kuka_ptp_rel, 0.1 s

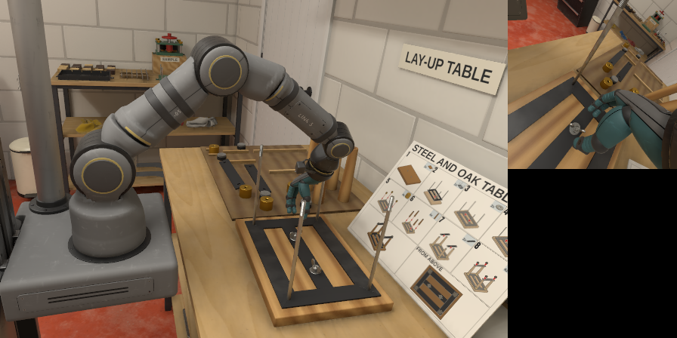R joints 3 40 6 85 20 62 -99, 489 67 104, -10 -26 -96, -6 97 -26, 49, tips 13 9 104, 20 70 105, 5 70 106. Torso joints 583. Base. Camera 90 -668 571, 32 86 -40, 95 -31 9

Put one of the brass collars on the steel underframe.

PTP_REL {A1 -0.75, A2 -0.79, A3 0.27, A4 0.03, A5 1.69, A6 0.08, A7 4.16}
GRIP(50.4)
